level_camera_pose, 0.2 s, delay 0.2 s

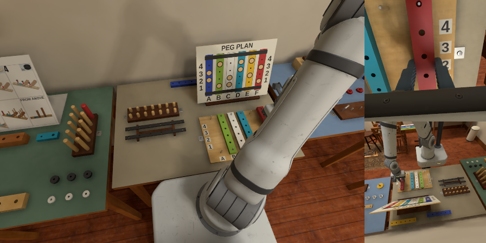R 376 645 414, 0 100 0, 99 0 16, 29. Base. Camera 675, 0 83 55, 100 0 0
R594661354500600500599500516029 B500500500

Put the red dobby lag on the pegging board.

R594664354500600500599500516018
